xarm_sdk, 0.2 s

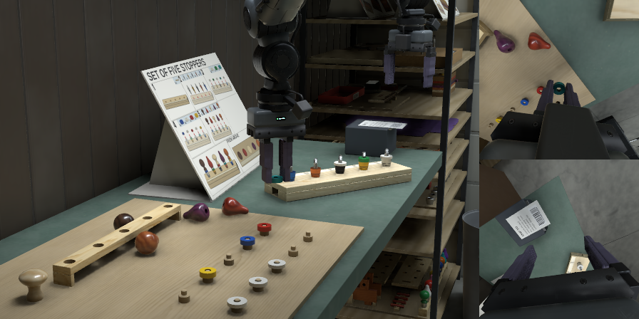R 360 -330 202, 0 0 -100, -96 26 0, 94. L 454 282 99, -1 1 -100, -74 -68 0, 24. Base. Camera -46 1482 439, 42 -88 -23, -90 -43 -1
right.set_servo_cartesian([359.5, -330.0, 201.7, 179.9, -0.1, -105.4])
right.set_gripper_position(850)
left.set_servo_cartesian([454.3, 282.4, 98.7, -180.0, 0.5, -47.4])
left.set_gripper_position(215)
base.move(0.0, 0.0, 0.0)

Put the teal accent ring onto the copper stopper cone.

right.set_servo_cartesian([359.4, -330.1, 201.5, 179.9, 0.0, -105.4])
left.set_servo_cartesian([457.4, 231.8, 104.7, -180.1, 0.5, -47.4])
left.set_gripper_position(0)
